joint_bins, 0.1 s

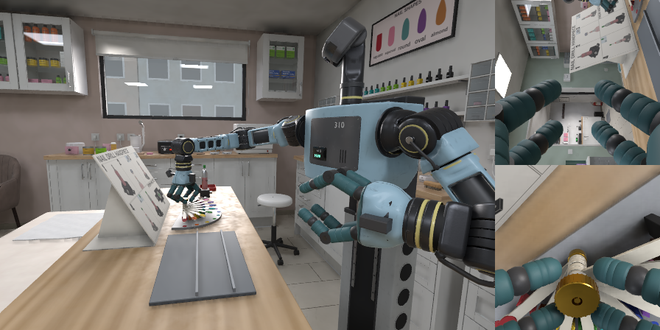R joints 62 73 -67 96 82 -87 168, 462 -401 50, 0 0 -100, -83 -56 0, 19, tips 19 -17 110, 19 18 109, -19 17 109, -19 -17 109. L joints -14 35 33 116 127 -81 -64, 392 263 228, 34 -94 0, 0 0 -100, 24, tips 19 20 131, 19 -20 131, -19 -20 131, -19 20 131. Torso joints 695. Base. Camera 658 582 336, -42 -90 -13, -91 42 1

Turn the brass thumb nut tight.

131 129 130 129 130 123 128 82 128 128 128 128 128 128 128 128 128 128 128 128 128 128 128 128 128 128 128 55 128 128 128 128 128 128 128 128 128 128 128 128 128 128 128 128
